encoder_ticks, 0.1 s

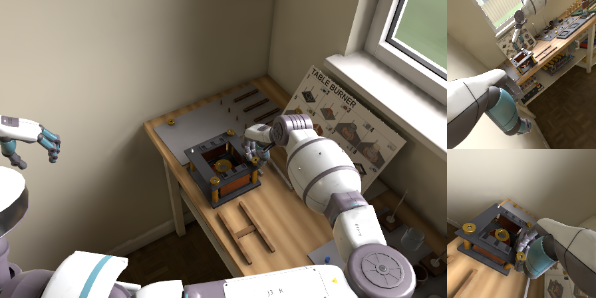R joints 119 77 -98 103 100 -49 -18, 697 -421 135, 0 0 -100, 77 63 0, 17, tips 20 39 153, 34 77 154, 9 76 154. L joints 121 75 -83 137 97 -60 4, 500 177 255, 1 0 -100, -50 86 -1, 58, tips 21 -19 153, 30 -97 154, 6 -97 155. Torso joints 453. Base. Camera -123 -447 1100, 66 10 -75, 15 -99 0
3400,2924,932,3219,3186,1489,1845,17,20,39,153,34,77,154,9,76,154,3426,2896,1104,3606,3155,1367,2091,58,21,-19,153,30,-97,154,6,-97,155,453,0,0,2048

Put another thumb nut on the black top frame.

3407,2943,925,3287,2979,1501,2177,2,23,58,147,32,67,151,9,68,151,3427,2896,1104,3606,3154,1367,2091,58,22,-19,153,30,-98,155,6,-97,154,453,0,0,2048
